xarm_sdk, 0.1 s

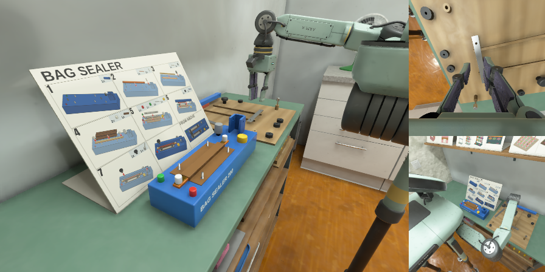R 544 -314 108, 0 0 -100, 97 -23 0, 27. Base. Camera 323 460 323, 46 -77 -45, -86 -51 0
arm.set_servo_cartesian([544.4, -313.6, 107.7, -179.7, -0.2, 76.7])
arm.set_gripper_position(189)
base.move(0.0, 0.0, 0.0)

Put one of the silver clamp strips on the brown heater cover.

arm.set_servo_cartesian([549.3, -334.7, 81.7, -180.1, 0.1, 88.2])
base.move(0.0, 0.1, 0.0)
